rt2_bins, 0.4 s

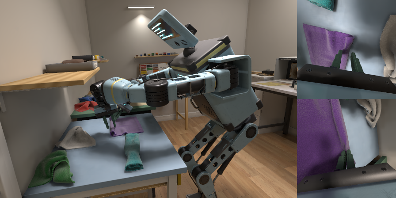R 600 -81 787, 63 21 -75, 77 0 64, 5. L 617 69 807, -15 -11 -98, 99 0 -15, 27. Base. Camera 566 949 1162, -17 -95 -25, -98 19 -5

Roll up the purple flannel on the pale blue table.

0 128 128 128 128 128 128 240 126 128 114 129 101 128 192 128 128 128
